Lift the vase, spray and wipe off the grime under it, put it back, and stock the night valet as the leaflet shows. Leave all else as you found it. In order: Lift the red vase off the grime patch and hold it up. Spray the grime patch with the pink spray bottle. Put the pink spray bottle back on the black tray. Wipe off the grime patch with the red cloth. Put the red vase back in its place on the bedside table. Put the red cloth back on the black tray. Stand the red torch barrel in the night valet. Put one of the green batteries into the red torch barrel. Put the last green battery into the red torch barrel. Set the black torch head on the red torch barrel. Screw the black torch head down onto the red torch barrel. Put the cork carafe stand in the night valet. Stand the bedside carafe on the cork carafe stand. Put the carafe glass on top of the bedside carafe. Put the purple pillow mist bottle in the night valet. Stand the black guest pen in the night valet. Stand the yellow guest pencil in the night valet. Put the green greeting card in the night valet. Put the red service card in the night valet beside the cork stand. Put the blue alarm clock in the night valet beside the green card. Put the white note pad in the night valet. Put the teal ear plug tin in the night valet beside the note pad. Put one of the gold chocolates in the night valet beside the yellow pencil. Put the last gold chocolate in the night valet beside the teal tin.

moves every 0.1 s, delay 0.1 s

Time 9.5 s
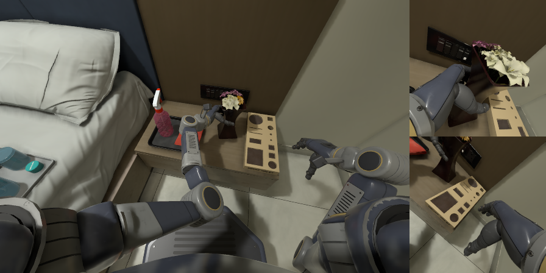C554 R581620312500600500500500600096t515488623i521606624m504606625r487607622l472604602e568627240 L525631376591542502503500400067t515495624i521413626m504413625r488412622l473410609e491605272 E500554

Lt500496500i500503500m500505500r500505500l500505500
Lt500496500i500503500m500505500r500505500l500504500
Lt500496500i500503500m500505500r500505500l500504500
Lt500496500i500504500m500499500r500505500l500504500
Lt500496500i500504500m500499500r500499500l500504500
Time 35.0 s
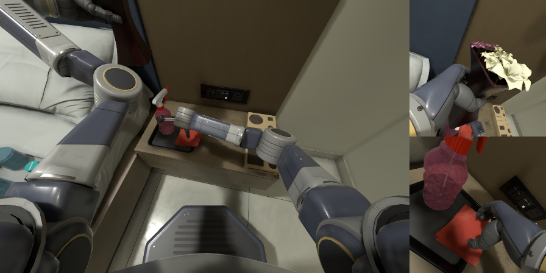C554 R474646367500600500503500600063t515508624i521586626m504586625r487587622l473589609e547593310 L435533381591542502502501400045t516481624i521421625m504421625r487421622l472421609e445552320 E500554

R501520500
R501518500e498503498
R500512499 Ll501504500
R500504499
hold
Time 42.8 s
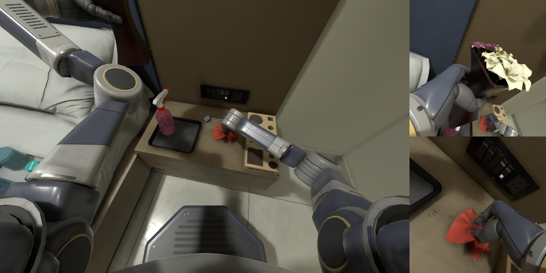C554 R521655375500600500512500599003t514533625i521550626m505552626r487548622l473549609e577602295 L435533381591542503503501400045t515481624i521421625m504421625r488421622l473421609e445552320 E500554

R509502480
R498502466
R493503461t507547474 Li500527494l500502500
R495503464
R505503482
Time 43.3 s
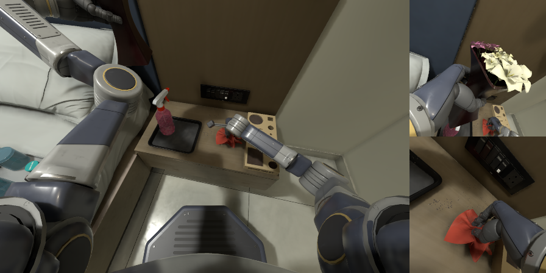C554 R523654365500600501512499599003t514533624i521551626m505552626r487548622l473549609e581607287 L435533381591542502502501400045t515481624i521422625m504421625r487421621l473421609e445552320 E500554

R515503503
R517503521
R514503532
R513502534
R513502528
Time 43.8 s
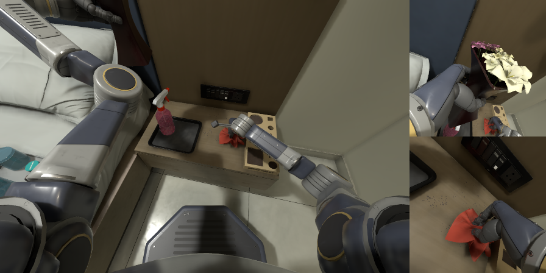C554 R528655369500600500512500599003t514533625i521551626m505552626r487548622l473549609e582607287 L435533381591542503502501400045t514481624i521422626m504421625r487421621l473420609e445552320 E500554

R511502505
R508502480
R502502466
R495503461
R492503460
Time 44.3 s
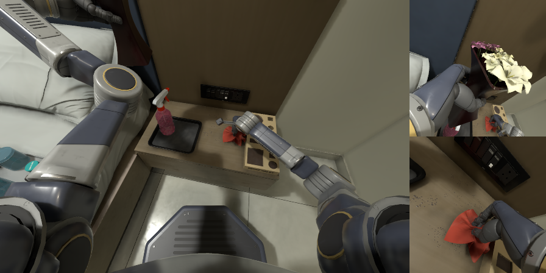C554 R532654368500600500512500599003t514533624i521551626m505552626r487548622l473549609e584608284 L435533381591542502502501400045t514481624i521422626m504421625r487421621l473420609e445552320 E500554

R492503460
R492503460 Lt505455481r500506499
R492503460
R492503460
R492503463
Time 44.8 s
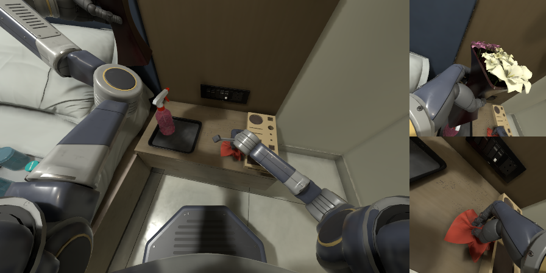C554 R528654347500600501512499599003t514533624i521551626m505552626r487548622l473549609e584616269 L435533381591542502502501400045t514481624i521422626m504421625r487421621l473420609e445552320 E500554

R495503476
R498503490
hold
hold
Re503497504
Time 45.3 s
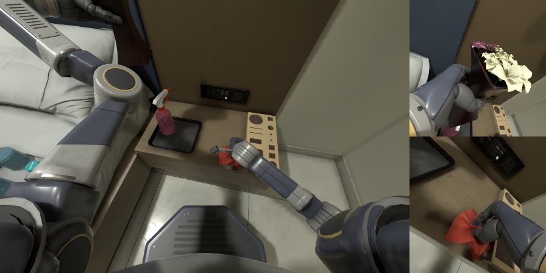C554 R526654338500600501512499599003t514534624i521551626m505552626r487548622l473549609e583619262 L435533381591542502502501400045t515481624i521422626m504421625r487421621l473420609e445552320 E500554

R500493499e500499504
R500474499e497499509
R500456498m500484491e499494519
R501447499e501489528
R499446501e500485536
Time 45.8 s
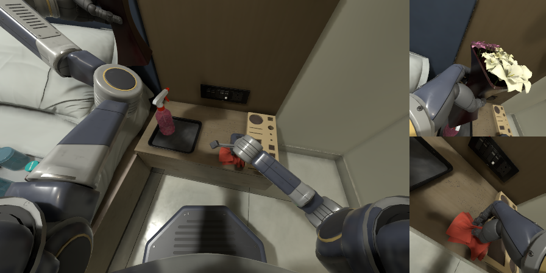C554 R526644337500600500512500599003t514534624i522551626m505552627r487548622l473549609e583618266 L435533381591542502502501400045t515481624i521422626m504421625r487421621l473420609e445552320 E500554

R494447504e496480543
R487451507e490476548
R474461513500499500500e481475550
R463472519500498500500e473475547
R457484522500498500500e468478539
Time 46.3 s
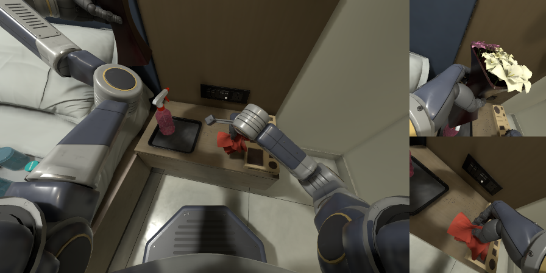C554 R519617341500600500512500599003t514534624i522551626m503552626r487548622l473549609e579606290 L435533381591542503503501400045t515481624i521422626m504421625r487421621l473420609e445552320 E500554

R454493524500498500500e466481531
R453497524500498500500e464482526
R453497524500498500500e464483522
R453497524501498501500e463482519 Lt506455481
R453498525501498501500
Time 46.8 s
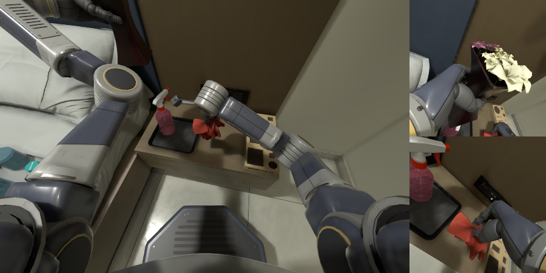C554 R494612354501600498508502600003t514534624i522551626m503552626r487548622l473549609e559595308 L435533381591542503503501400045t515481624i521422626m504421625r487421621l473420609e445552320 E500554

R454501525501498500500
R458508522501498500500
R470523517501498501500
R483536511
R495543504e499514493
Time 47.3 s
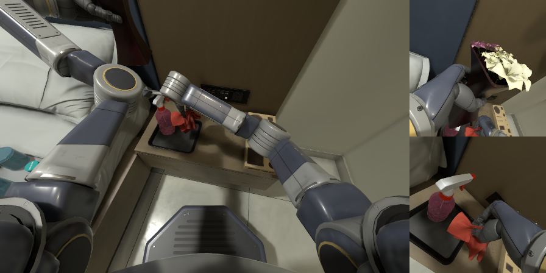C554 R471617367501600498504502600003t514534624i522551626m503552626r487548622l473549609e540588313 L435533381591542503503501400045t516481624i521421626m504421625r487421621l473421609e446552320 E500554

R503545500
R505544499
R505544498
R505544498
R504539498
